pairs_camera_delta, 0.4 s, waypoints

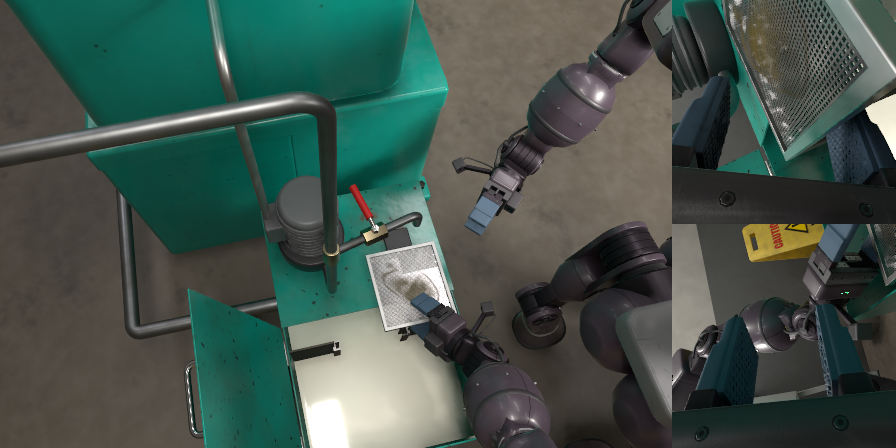R 283 -4 1038, -58 79 -20, 10 31 95, 43. L 180 190 1100, -59 -44 68, 11 79 61, 68. Camera 1427, 0 -40 -92

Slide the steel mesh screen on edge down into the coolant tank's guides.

R: position x=+0 y=+0 z=+0 | L: position x=-15 y=-20 z=-8 rotation rx=+1.6 ry=-0.5 rz=+0.3 grip=-40
